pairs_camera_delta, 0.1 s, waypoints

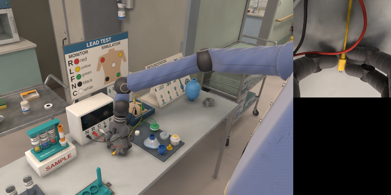R -160 283 1205, -14 93 33, 88 27 -40, 11, tips 0 -18 159, 15 15 160, -15 15 161. Base. Camera 862, 2 -86 -50

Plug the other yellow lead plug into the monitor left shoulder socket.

position x=+0 y=+0 z=+0 rotation rx=-0.4 ry=+0.0 rz=+0.0 grip=-11 thumb thumb_x=+0 thumb_y=+5 thumb_z=+0 index index_x=+0 index_y=-7 index_z=+0 middle middle_x=+0 middle_y=-6 middle_z=-1 | base forward=+0 left=+0 turn_left=+0.0
